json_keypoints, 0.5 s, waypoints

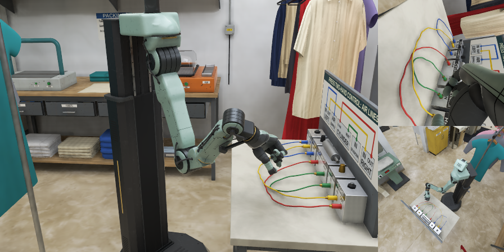R 586 53 147, 64 12 -76, -27 96 -7, 26, tips 22 25 129, 22 88 130, 8 52 89, -13 48 80. Base. Camera 1097 -962 707, -64 69 -34, 74 67 -2
{"arm": {"points": [509.0, 37.9, 237.9, 591.9, 30.7, 148.4, 579.4, 75.0, 145.2], "thumb": [22.3, 24.9, 128.7], "index": [22.2, 87.9, 130.4], "middle": [7.9, 52.3, 89.2], "ring": [-13.4, 48.3, 79.7]}, "base": [0.0, 0.0, 0.000]}

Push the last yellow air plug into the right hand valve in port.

{"done": true}
